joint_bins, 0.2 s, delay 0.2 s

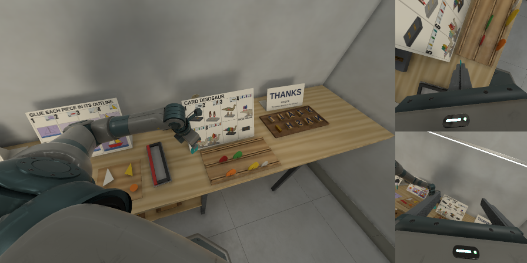R joints 26 47 48 128 -58 89 -16, 396 -361 646, 50 86 -7, 85 -48 21, 128. L joints 33 51 -48 131 -131 91 43, 500 251 165, 29 -11 -95, -32 -95 1, 2. Torso joints 855. Base. Head 27 49. Camera 123 35 776, 58 30 -76, 46 -89 0

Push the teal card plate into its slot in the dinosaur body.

128 128 128 128 128 128 128 255 127 137 139 118 134 128 141 1 128 128 128 128 128 128
